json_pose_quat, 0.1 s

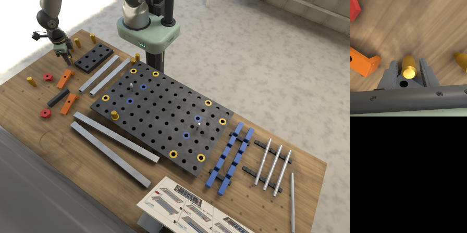R 471 -90 36, 0 0 -100, -71 -70 0, 38. Base. Camera 837 715 807, -44 -21 -87, -54 84 7
{"arm": {"position": [0.471, -0.090, 0.036], "rotation": [0.002, 0.923, -0.385, 0.000], "gripper": 0.038}, "base": [0.000, 0.000, 0.000]}

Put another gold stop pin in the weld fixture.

{"arm": {"gripper": 0.000}}
